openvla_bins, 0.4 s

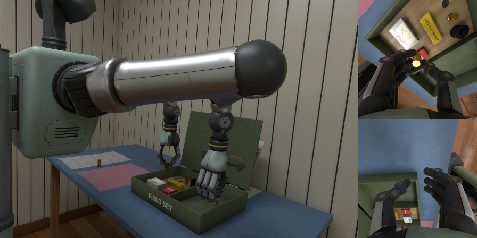R 109 236 713, -7 99 12, -71 3 -70, 28, tips 0 -24 145, 23 22 146, 0 22 146, -23 22 147. L -49 198 1032, -7 99 10, 100 7 5, 12, tips 0 14 145, 23 -11 146, 0 -16 147, -23 -11 146. Base. Camera 1266, 7 -99 -11

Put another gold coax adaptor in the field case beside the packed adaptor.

128 128 128 128 128 128 58 128 128 128 128 128 128 128 128 128 128 128 128 162 133 199 128 124 127 0 128 130 129 128 127 128 128 126 129 128 127 128 128 128 128
